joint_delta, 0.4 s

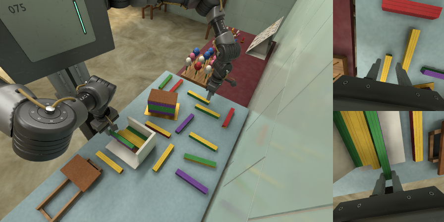R joints 77 -12 -123 114 -67 -24 22, 266 -7 69, 0 0 -100, 22 -98 0, 18. L joints 83 62 -122 83 -51 1 -58, 446 548 72, 0 0 -100, 17 -99 0, 42. Torso joints 917. Base. Camera 708 -108 741, -41 45 -79, 69 72 5

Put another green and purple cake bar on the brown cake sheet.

R472501491457509489462498 L500500500500500500500500
